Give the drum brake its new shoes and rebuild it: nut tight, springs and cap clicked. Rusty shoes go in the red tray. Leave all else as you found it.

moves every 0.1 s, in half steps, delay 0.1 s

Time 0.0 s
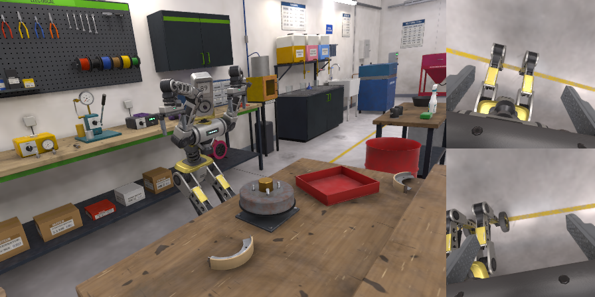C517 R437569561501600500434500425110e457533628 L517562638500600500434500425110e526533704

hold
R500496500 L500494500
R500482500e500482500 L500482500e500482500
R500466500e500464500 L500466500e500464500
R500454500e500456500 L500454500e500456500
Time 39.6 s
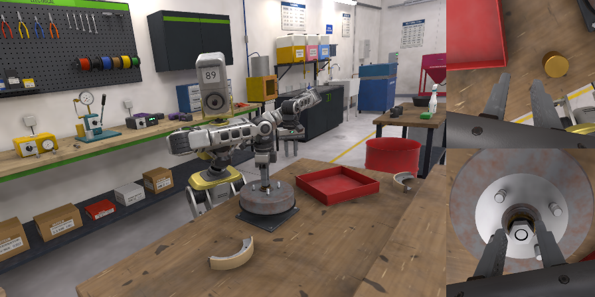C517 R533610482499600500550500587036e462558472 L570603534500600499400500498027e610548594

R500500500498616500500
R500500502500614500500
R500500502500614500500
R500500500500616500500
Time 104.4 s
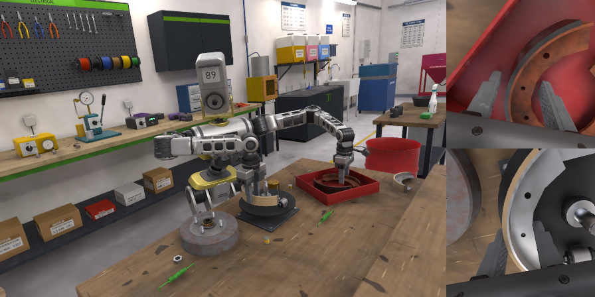C517 R519620468499600501570500571032e448562469 L629639535500600500434499425048e615572605

L498450500
L506430498500496498500
L532436493494480492500
R500498500 L560454488490462486500
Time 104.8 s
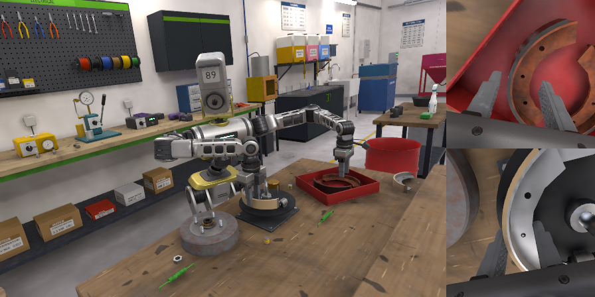C517 R519622468499600501570500571032e448563469 L630628534501600499436500423048e614570606

L584474486489448480500
L597490483489440476506
L601500483491438474500e503484466
L602504485493438472500e503482456
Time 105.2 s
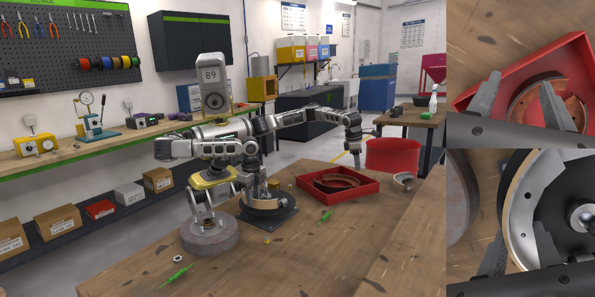C517 R519622468499600501570500571032e448563469 L649623531518598495472500404054e615568601

L600506487497438470500e502486444
L598510489501438468500e500490426
L596512491505440468500
L594512493507442472500
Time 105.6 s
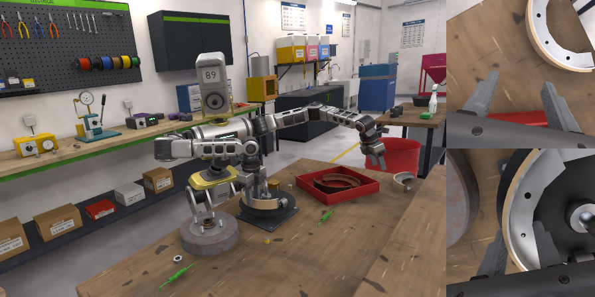C517 R519622468499600501570500571032e448563469 L673625529541590511524500403054e615566585

L578518494507450476500
L558524496507460482500
L536526497506474488500
L518528497504488494500
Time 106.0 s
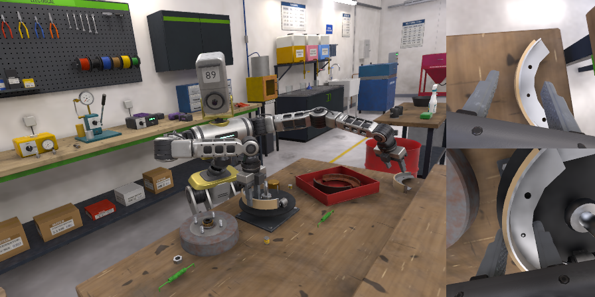C517 R519622468499600501570500571032e448563469 L686628528546584528551500414054e611573563

L508518498
L502508500500500498500
hold
hold
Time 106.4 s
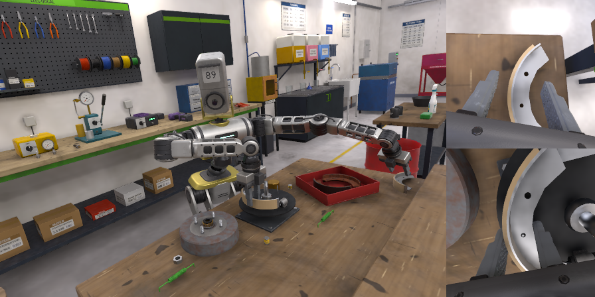C517 R519622468499600501570500571032e448563469 L687632528547583530554500416054e610576560

R500506500 L500506498
R500514500 L500516496500502500500
R500518500 L500528496
R500516502 L500536500
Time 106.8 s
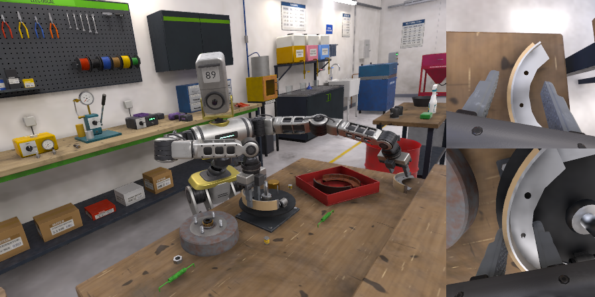C517 R519624468499600501570500571032e448564468 L688634527548583530553500415054e609578559

R500510502 L500532500
R500504500500500500517 L498522500
L498512500
L500506500500500500460
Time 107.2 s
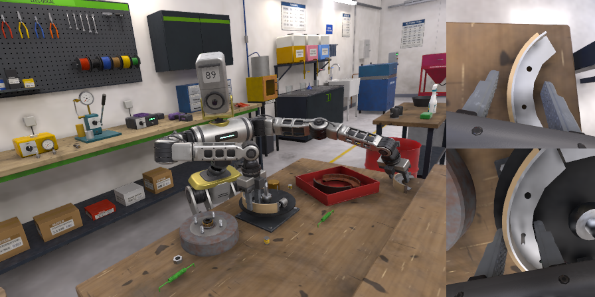C517 R519626468499600501570500571049e448565468 L687640527548583530553500415054e609581559

L502502500500500500460
L500500500500500500460
L500500498500500500490
R500496500 L500500500500500500490
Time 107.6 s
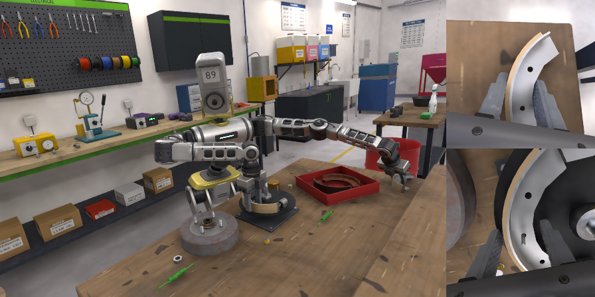C517 R519626468499600501570500571049e448565468 L687641527547583530553500415033e608581558

R500486500 L500500500500500500490
R500468500 L500498500
R500440498 L500488500
R502422492500498502500 L498474500500502500500
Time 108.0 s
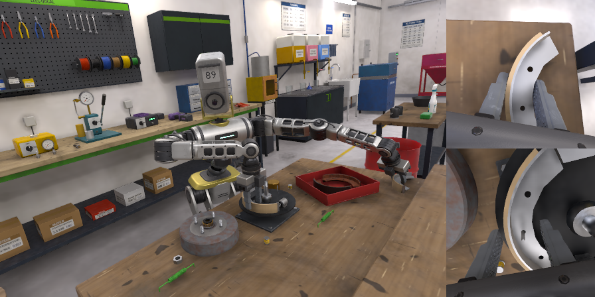C517 R519621468499600501570500571049e448562469 L687641527547583530553500415032e608581558

R505430480500482500500 L482458495500508500500
R507450466500466500500 L464450491500512500500
R509472452500452500500 L444448484500518500500
R514490442500440500500 L426450482500522500500
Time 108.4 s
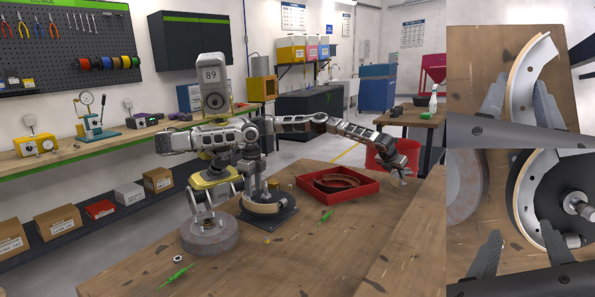C517 R521608462499600501556500583049e451558470 L682632526550583527547500412032e613571570

R516508436498432498482 L415456477500528500500
R516528432498430498500 L405466473500536500500e506470556
R516550432500432500500 L397476471500540502500e505480548
R514574438500434500500 L395484471500540502500e503488536
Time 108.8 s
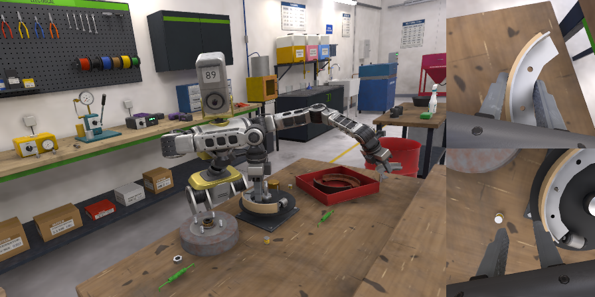C517 R524611448500600501510500600031e458564470 L663623520555582514524500403032e614565583

R512590448498446498500 L393488471500538502500e501492526
R509594462498464498500 L391490471500538500500e500492516
R507582476498480500500 L391490471500540500500e498490506
R502558490 L391490469500540502500e496488494
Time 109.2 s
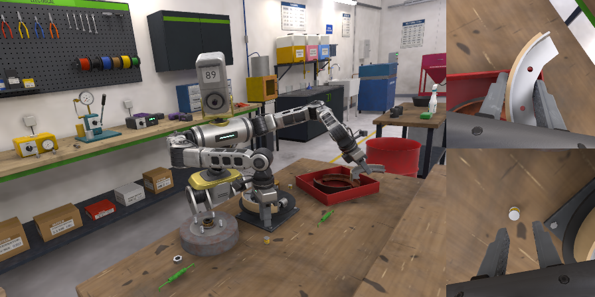C517 R527630438500600501475499597031e463574470 L640621514557582497495500400032e614563587

R500532496500498500500 L391490469500540502500e496488488
L389490471500538502500e495486480
L389490471500538500500e493484472
R500500502 L389488471500540500500e491486466
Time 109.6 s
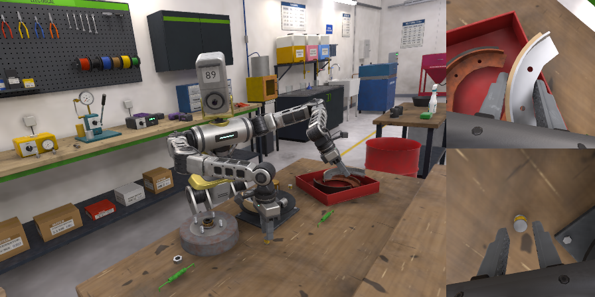C517 R527636437499600500473499596031e464576470 L616619508553582481466500406032e613560583

L391488471500540502500e489484464
L391490471500540502500e483478455
L389490471500538500500
L389488473500538500500
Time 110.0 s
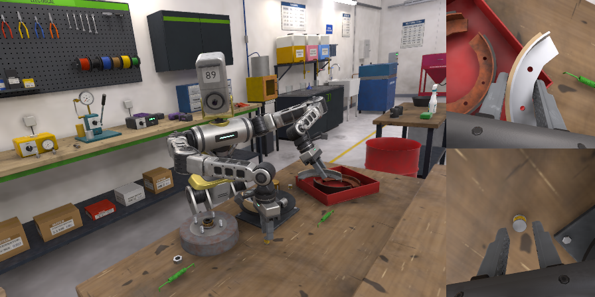C517 R527636437499600500473499596031e463576470 L592617501545582466440500420032e610555573

L389490475500538502500
L389490473500540502500e470478443
L393490475500538500500e466476443
L401492477500536500500e466484447
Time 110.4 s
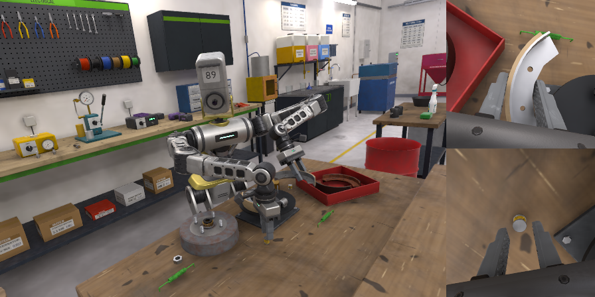C517 R527636437500600500473500596031e463576470 L567615495533582454419500441032e604551560

L419498482500530500500e471492457
L446504486500518502500e479498469
L470506493500510502500
L488502498
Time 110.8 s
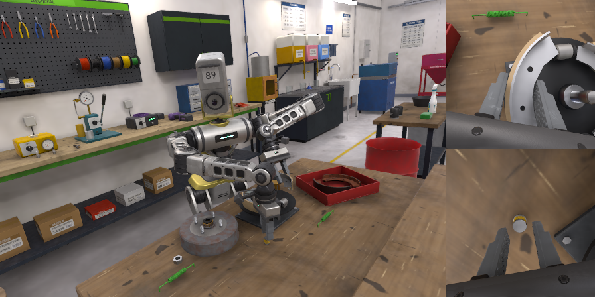C517 R527636437500600500473499596031e463576470 L552615491524582449410500457032e599550553

hold
hold
L500504496502494500500
L500512492502488500500
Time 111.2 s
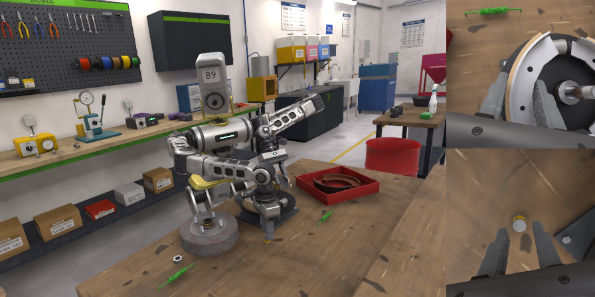C517 R527636437500600500473500596031e463576470 L551615491524582449409500458032e599550552

L500520494
L502524498
L500522500
L500518502
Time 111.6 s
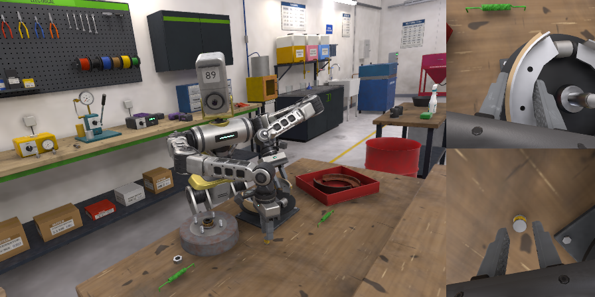C517 R527636437500600500473500596031e463576470 L551620490526583450411500453032e598553549

L500510502
L500502500500498500500
hold
L500498500
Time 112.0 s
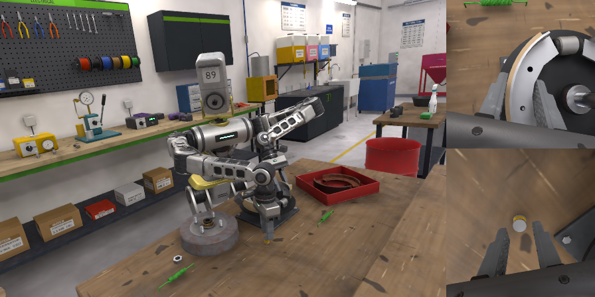C517 R527636437500600500473500596031e463576470 L551622490527583451412500453032e597554548

R500502500 L500500500
R502510500498498498500 L500506502
R502518500 L500514502
R500524500 L500518500
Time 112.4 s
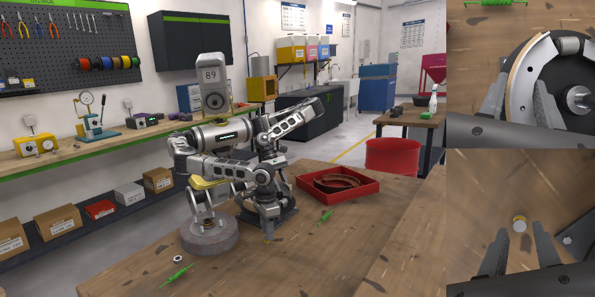C517 R527638437500600500472500596031e463577470 L551623490527583451412500453032e598555548

R500522500 L500518500
R500514500 L500510500
R500506500500500500469 L500504500500500500516
hold
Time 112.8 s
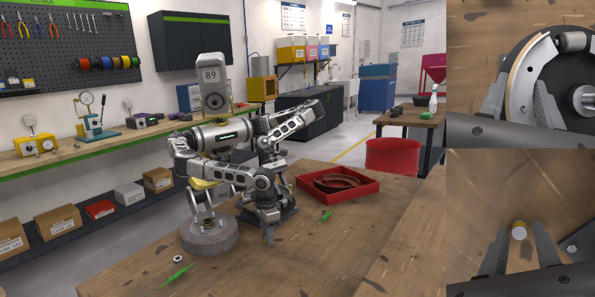C517 R527641437500600500472500596031e463579470 L551626489526583450412500453032e598556547

hold
hold
R500498500 L500498500
R500490500 L500486500e498484504
R500476502 L500468500
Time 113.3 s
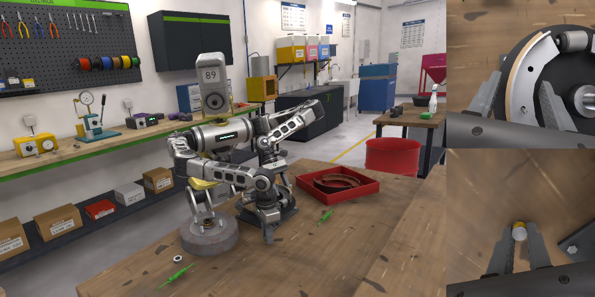C517 R527641437500600500472500596017e463578470 L551626489527583451412500453048e597555547

R498454514500494500500 L498440502
R493436528500486500500 L500416502
R491424544500480500500 L506404512504506502500
R488420560500474500500 L511410530510514504500
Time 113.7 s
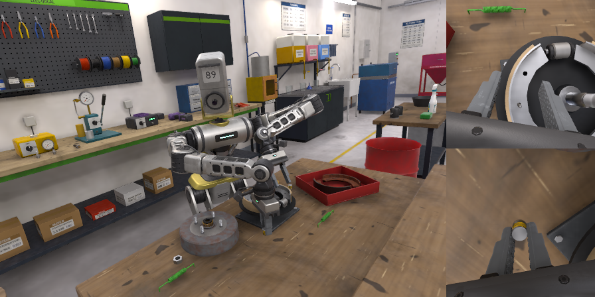C517 R526630441501600499466501594017e458571469 L551611490526583451411500454048e599547554

R486428574500466502500 L522446563522530509500
R484442584502460502500 L531488589536544511482
R483464588502458502500 L537518601542550509500e549536593
R484484584502460500500e474484501 L535532601544554507500e538540579
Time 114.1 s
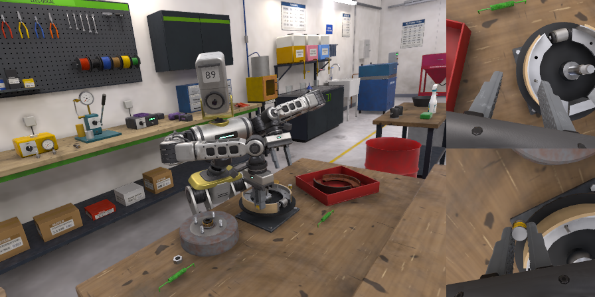C517 R523616458500600499442501581017e451565469 L557602505509593464403501477030e609551573

R488502560502472500500 L535544599546556503500e526538561
R493512532502486500500 L537556595544552497500e519536543
R498510514502494500500 L532574577534538495500
L524588557522524497500
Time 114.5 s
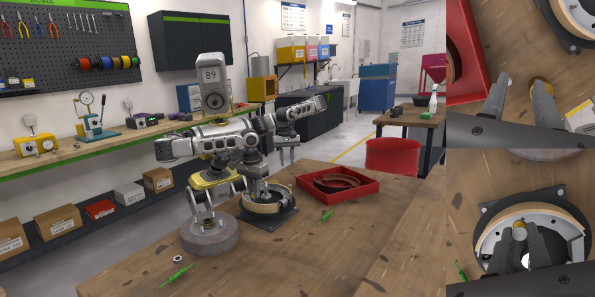C517 R520616469500600500429500570017e448564468 L564612526499600493401500517030e613559584

L515594532510512498500
L506590512
L500568504
L500542502
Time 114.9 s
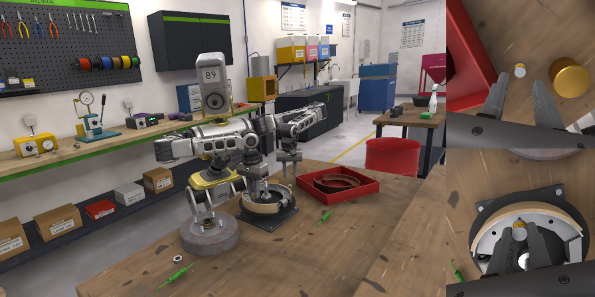C517 R521616469500600500428500570017e448564468 L567632532500600500403500525030e615568585

L500520500
hold
hold
hold
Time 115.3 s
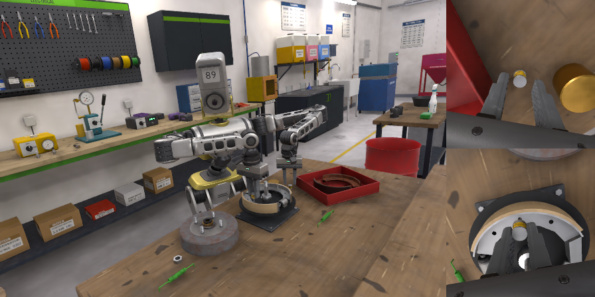C517 R521616469500600500428500570017e448564468 L567636532500600500403500524030e615569585

hold
R500506498
R500512498498500502500
R500514498
R502514500
hold
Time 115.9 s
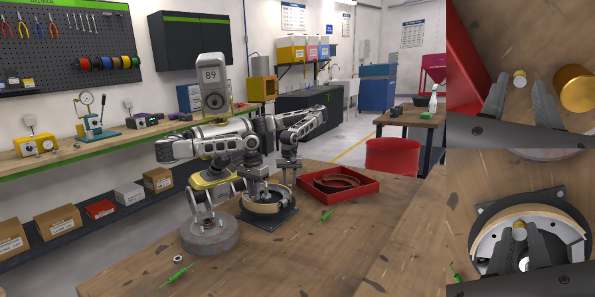C517 R521618469500600499428500570017e449565468 L567636532500600500403500524030e615569585

hold
hold
R500506500
R500514500
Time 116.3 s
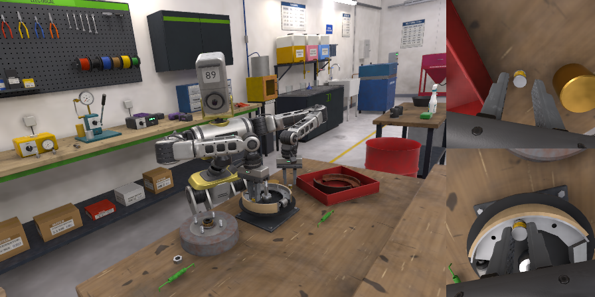C517 R521620469500600499428500570017e449566468 L567636532500600500403500524030e615569585

R498520500
R498522500
R500520500
R500526500
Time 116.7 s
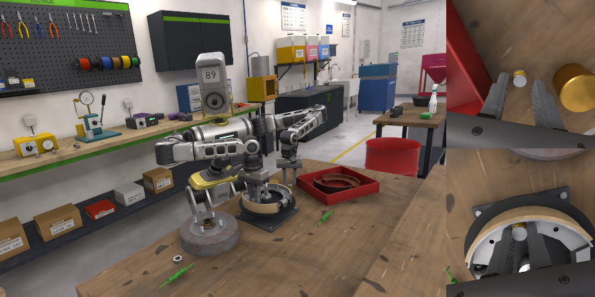C517 R521622469500600499428501570017e449567468 L567636532500600500403500524030e615568585

R500528500 L500502498502500500500
R500526500
R500520500
R498514500 L502500498
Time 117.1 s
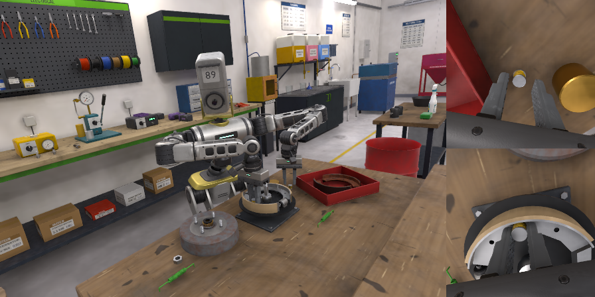C517 R521622469500600498428501570017e449567468 L567636532500600500403500524030e615569584

R500508500
R500502500502500500500
hold
hold
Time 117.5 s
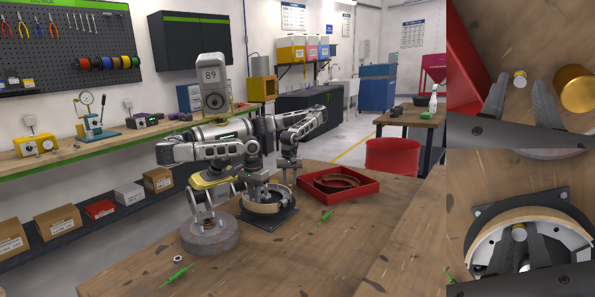C517 R521622469500600499428500570017e449567468 L567636532500600500403500524030e615569584

R500502500500500500510
R500502500500500500508
hold
hold
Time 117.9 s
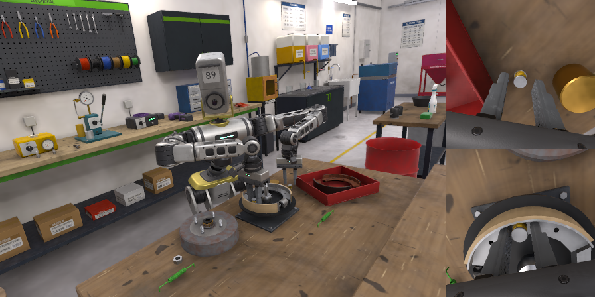C517 R521623469500600499428500570025e449567468 L567636532500600500403500524030e615569584

R500498500
R500490500
R500480500
R500476500
R500478500
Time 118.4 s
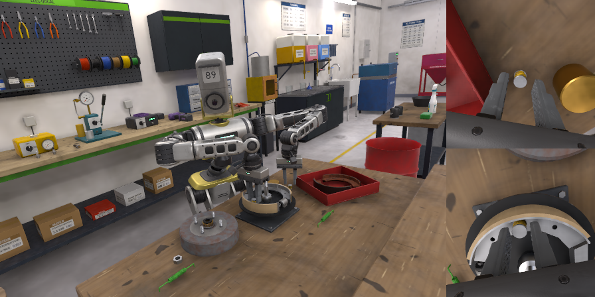C517 R521619469500600499428500570025e449566468 L567636532500600500403500524030e615569584

R498486498
R494494494
hold
hold
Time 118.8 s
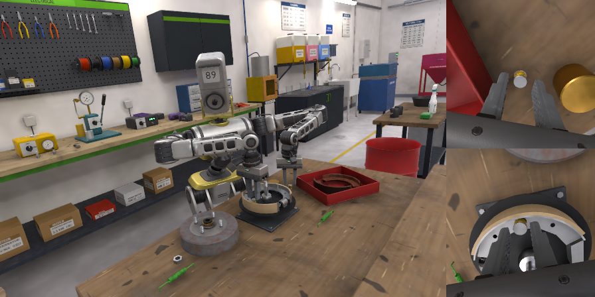C517 R520617468500600499428500570025e448565468 L567636532500600500403500524030e615569584

R500502500500500500475
hold
R500500500
hold
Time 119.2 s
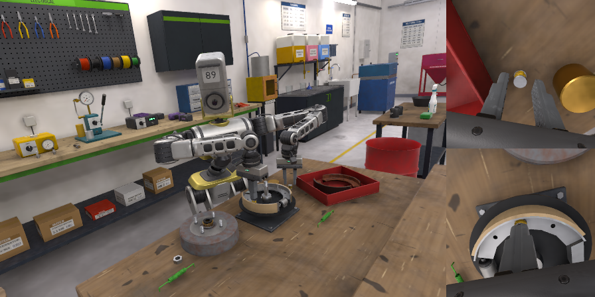C517 R520617468500600500428500570000e448565468 L567636532500600500403500524030e615569584

R500500500
R500508500
R500514500
R500520500
R500528500
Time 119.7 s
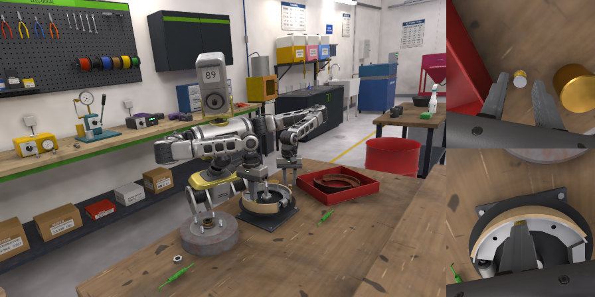C517 R520618468500600499428501570000e448565468 L567636532500600500403500524030e615568584

R500536500
R500542500
R500544500
R500540500
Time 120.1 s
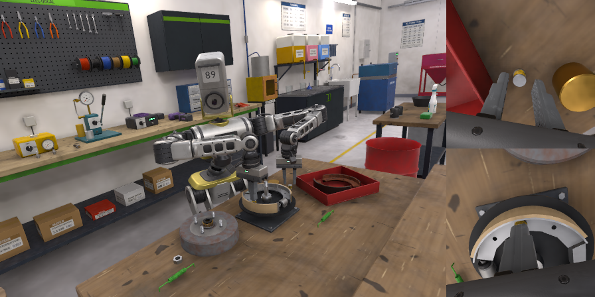C517 R520619468501600498428502570000e448566468 L567636533500600500403500524030e615568584

R500530500
R500518500
R500506500
R500496500
R500494500
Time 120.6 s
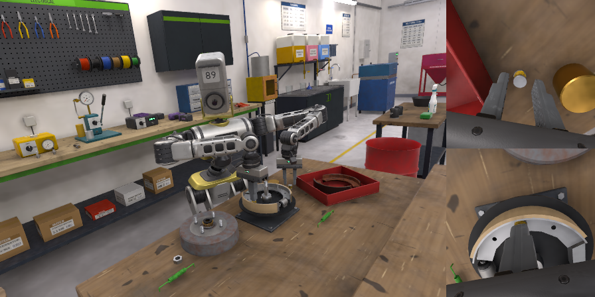C517 R520618468500600499428500570000e448566468 L567636532500600500403500524030e615569584

hold
hold
hold
R492496492 L500512500
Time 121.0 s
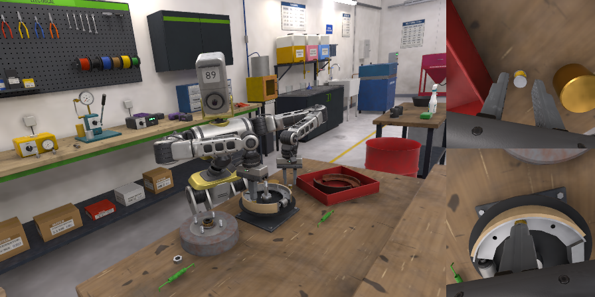C517 R520618468500600499428500570000e448565468 L567636532500600500403500524030e615569584

R483494481 L500522498498500500500
R463498461 L500526498e500504496
R444506442500500500526 L500524500
R430514430 L498514500
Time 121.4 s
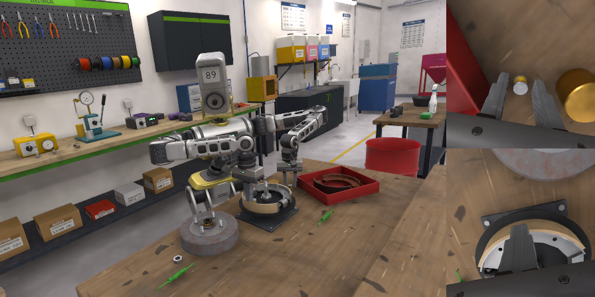C517 R512617460500600499428500570003e441566468 L567641532500600499403500524030e615570583

R426518424 L500506500500500500470
R426518424e444508506 L500502500
R426520424
R426520424
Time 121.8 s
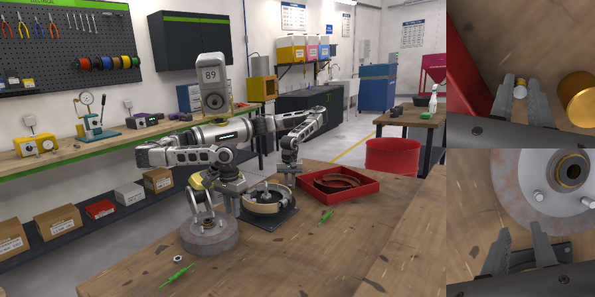C517 R496621444500600500428500570026e428569469 L567642532500600499403500524017e615570583

R426522424 L500500500
R426524426 L500492500
R426526426 L498480498
R426528426 L492466488500506500500
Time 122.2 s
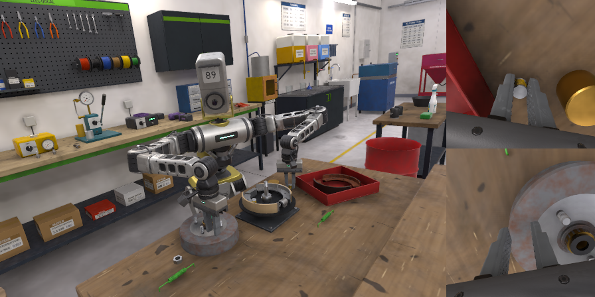C517 R480627427500600500428500570026e422572470 L567639532500600499403500524017e615569583

R428530426 L485456474500512500500
R432532432 L473452453502518500500
R440530438500500502500 L464452435502526500500e476462423
R457524455 L460450427500530500500
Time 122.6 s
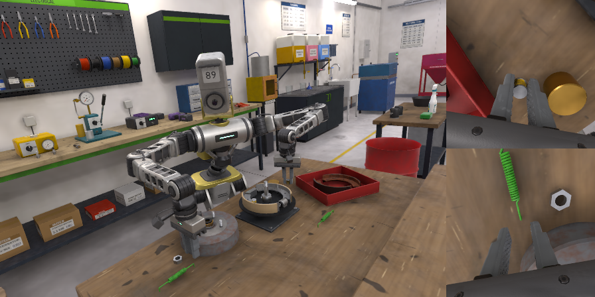C517 R465633412500600500428500570026e422576470 L561629522500600500407500538017e612563572

R475516473 L458452427498530500500
R488506488 L458454427498532500500
L458458427500534500500
L460468429500530500500
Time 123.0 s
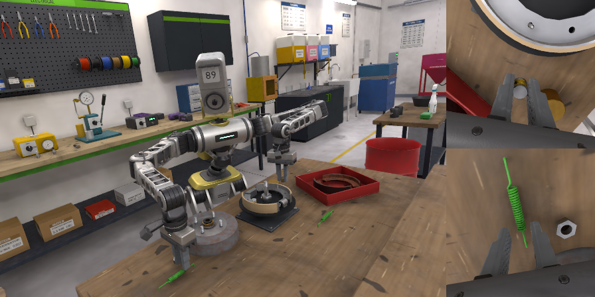C517 R461635408500600500428500570026e424577469 L552619506500600500419500559017e604558556

L464480437498522500500
L473492453498516500500e469492461
L483498471500510500500
L492500486
